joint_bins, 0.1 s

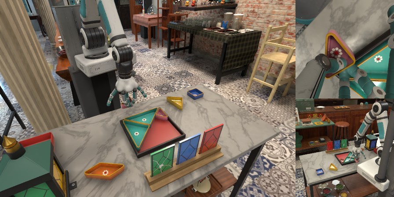R joints 2 16 136 0 28 14, 416 -14 83, -1 0 -100, 96 -29 -1, 1, tips 0 -8 145, 97 -31 141, 5 6 146, -6 7 147, -96 -31 142. Torso joints 658. Camera 1005 -320 540, -68 49 -55, 60 80 -4

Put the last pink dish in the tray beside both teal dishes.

127 132 121 127 131 97 44 128 128 128 128 128 128 128 128 128 127 128 129 129 129 128 128
